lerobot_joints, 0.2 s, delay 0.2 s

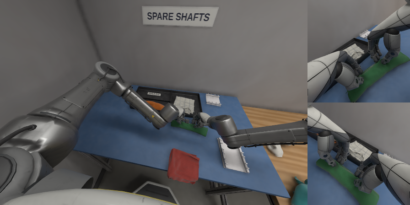R joints 75 64 -119 124 1 -46 125, 549 -175 38, 1 20 -98, 99 10 3, 11, tips 17 40 132, 25 68 135, 7 68 137, -12 73 132. L joints 81 30 -111 111 19 -56 122, 557 -81 39, -3 -20 -98, -96 27 -3, 11, tips 17 -40 133, 25 -68 136, 8 -67 137, -12 -71 134. Torso joints 834. Base. Head 12 46. Camera 135 15 634, 68 15 -72, 21 -98 0
{"right_j1.pos": 74.8, "right_j2.pos": 63.5, "right_j3.pos": -118.6, "right_j4.pos": 123.6, "right_j5.pos": 1.3, "right_j6.pos": -45.6, "right_j7.pos": 125.0, "right_grip.pos": 11, "right_thumb_x.pos": 17.1, "right_thumb_y.pos": 40.4, "right_thumb_z.pos": 132.0, "right_index_x.pos": 25.1, "right_index_y.pos": 67.6, "right_index_z.pos": 135.5, "right_middle_x.pos": 7.0, "right_middle_y.pos": 68.4, "right_middle_z.pos": 136.7, "right_ring_x.pos": -11.5, "right_ring_y.pos": 72.6, "right_ring_z.pos": 132.3, "left_j1.pos": 80.9, "left_j2.pos": 30.0, "left_j3.pos": -110.6, "left_j4.pos": 111.4, "left_j5.pos": 19.1, "left_j6.pos": -55.5, "left_j7.pos": 121.7, "left_grip.pos": 11, "left_thumb_x.pos": 16.9, "left_thumb_y.pos": -39.8, "left_thumb_z.pos": 132.8, "left_index_x.pos": 24.6, "left_index_y.pos": -68.0, "left_index_z.pos": 136.2, "left_middle_x.pos": 7.9, "left_middle_y.pos": -67.1, "left_middle_z.pos": 136.5, "left_ring_x.pos": -11.7, "left_ring_y.pos": -71.4, "left_ring_z.pos": 133.7, "t1.pos": 834.1, "forward.pos": 0.0, "left.pos": 0.0, "turn_left.pos": 0.0, "pan.pos": 12.0, "tilt.pos": 45.9}

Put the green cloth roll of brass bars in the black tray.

{"right_j1.pos": 74.8, "right_j2.pos": 63.6, "right_j3.pos": -118.6, "right_j4.pos": 123.7, "right_j5.pos": 1.3, "right_j6.pos": -45.7, "right_j7.pos": 125.0, "right_grip.pos": 65, "right_thumb_x.pos": 12.0, "right_thumb_y.pos": 9.2, "right_thumb_z.pos": 133.5, "right_index_x.pos": 25.1, "right_index_y.pos": 92.3, "right_index_z.pos": 135.5, "right_middle_x.pos": 6.7, "right_middle_y.pos": 92.4, "right_middle_z.pos": 134.9, "right_ring_x.pos": -11.5, "right_ring_y.pos": 93.0, "right_ring_z.pos": 130.9, "left_j1.pos": 80.9, "left_j2.pos": 30.0, "left_j3.pos": -110.6, "left_j4.pos": 111.5, "left_j5.pos": 19.1, "left_j6.pos": -55.6, "left_j7.pos": 121.8, "left_grip.pos": 65, "left_thumb_x.pos": 11.9, "left_thumb_y.pos": -9.3, "left_thumb_z.pos": 133.4, "left_index_x.pos": 24.6, "left_index_y.pos": -93.0, "left_index_z.pos": 135.2, "left_middle_x.pos": 6.8, "left_middle_y.pos": -92.6, "left_middle_z.pos": 134.5, "left_ring_x.pos": -11.7, "left_ring_y.pos": -92.4, "left_ring_z.pos": 131.8, "t1.pos": 834.2, "forward.pos": 0.0, "left.pos": 0.1, "turn_left.pos": 0.0, "pan.pos": 12.0, "tilt.pos": 45.9}
